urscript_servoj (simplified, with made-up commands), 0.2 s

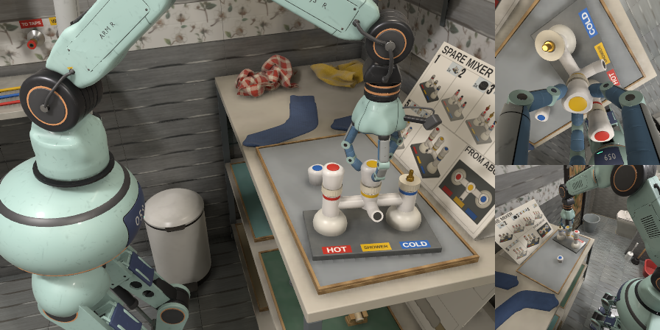R joints 9 36 77 2 60 138, 571 -94 165, 0 0 -100, -85 -53 0, 34, tips 0 -24 145, 21 13 145, -23 13 145. Torso joints 280. Base. Camera 366 -806 645, -4 84 -54, 100 1 -6
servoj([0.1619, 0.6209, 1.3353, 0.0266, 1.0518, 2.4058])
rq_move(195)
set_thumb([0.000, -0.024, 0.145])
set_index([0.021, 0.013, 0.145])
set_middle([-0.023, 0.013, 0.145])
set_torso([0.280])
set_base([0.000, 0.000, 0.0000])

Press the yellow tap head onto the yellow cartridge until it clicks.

servoj([0.1610, 0.6412, 1.3367, 0.0265, 1.0360, 2.4063])
rq_move(222)
set_thumb([0.000, 0.009, 0.126])
set_index([-0.019, -0.010, 0.113])
set_middle([0.017, -0.010, 0.114])
